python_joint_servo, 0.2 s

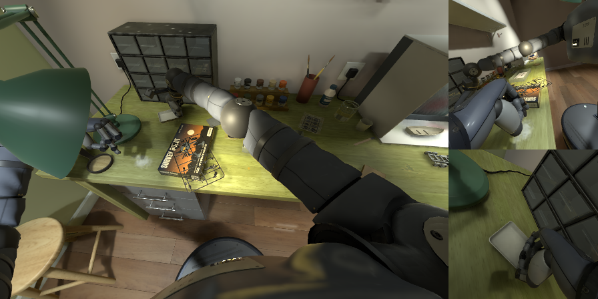R joints 84 -13 -80 17 71 -56 11, 740 45 6, -9 -4 -100, 94 34 -10, 10, tips 17 29 107, 18 63 108, 6 44 65, -10 43 57, -22 41 52. L joints 50 41 -27 77 122 -104 -47, 479 219 110, -41 -42 -81, -6 90 -43, 0, tips 21 -44 80, 17 -47 124, 6 -43 74, -10 -40 66, -22 -39 60. Torso joints 511. Camera 123 -20 467, 60 -17 -78, -27 -96 0
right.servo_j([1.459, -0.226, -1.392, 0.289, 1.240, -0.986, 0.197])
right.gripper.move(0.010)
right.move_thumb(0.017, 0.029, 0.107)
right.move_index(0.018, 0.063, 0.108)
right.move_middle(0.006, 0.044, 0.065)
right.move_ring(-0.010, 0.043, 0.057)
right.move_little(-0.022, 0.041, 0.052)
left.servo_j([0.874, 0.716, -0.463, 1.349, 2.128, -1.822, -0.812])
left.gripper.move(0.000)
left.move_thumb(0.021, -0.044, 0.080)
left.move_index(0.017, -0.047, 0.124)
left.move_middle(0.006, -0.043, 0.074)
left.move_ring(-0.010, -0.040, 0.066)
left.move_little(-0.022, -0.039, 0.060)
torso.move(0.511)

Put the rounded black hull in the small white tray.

right.servo_j([1.459, -0.227, -1.392, 0.288, 1.239, -0.985, 0.197])
right.gripper.move(0.000)
right.move_thumb(0.017, 0.032, 0.106)
right.move_index(0.018, 0.059, 0.106)
right.move_middle(0.006, 0.044, 0.064)
right.move_ring(-0.010, 0.042, 0.057)
right.move_little(-0.021, 0.041, 0.052)
left.move_ring(-0.010, -0.040, 0.067)
